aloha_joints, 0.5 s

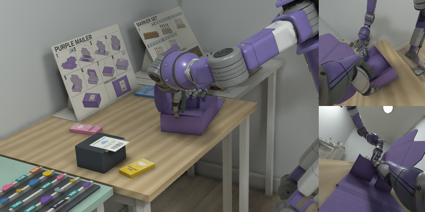R joints 55 41 -56 74 140 -55 -100, 444 -81 778, -1 63 -78, 18 76 62, 30, tips 48 104 79, 27 143 97, 4 154 102, -17 143 101. L joints 91 55 -82 93 114 -60 -70, 462 161 870, -1 -7 -100, 8 99 -7, 26, tips 15 -26 124, 21 -67 125, 4 -67 125, -12 -68 121. Torso joints 435. Base. Camera 42 1823 1548, 26 -90 -36, -96 -26 -5
[1.589, 0.954, -1.425, 1.624, 1.990, -1.047, -1.226, 0.27, 0.015, -0.026, 0.124, 0.021, -0.067, 0.125, 0.004, -0.067, 0.125, -0.012, -0.068, 0.121, 0.953, 0.721, -0.975, 1.285, 2.439, -0.960, -1.754, 0.31, 0.048, 0.104, 0.079, 0.027, 0.143, 0.097, 0.004, 0.154, 0.102, -0.017, 0.143, 0.101, 0.435, 0.000, 0.000, 0.000]

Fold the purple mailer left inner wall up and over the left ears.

[1.570, 0.935, -1.454, 1.575, 2.004, -1.024, -1.284, 0.27, 0.015, -0.026, 0.124, 0.021, -0.067, 0.125, 0.004, -0.067, 0.125, -0.012, -0.068, 0.121, 0.959, 0.699, -0.990, 1.242, 2.430, -0.972, -1.749, 0.34, 0.053, 0.101, 0.081, 0.026, 0.143, 0.097, 0.004, 0.154, 0.102, -0.020, 0.139, 0.103, 0.435, 0.000, 0.000, 0.000]
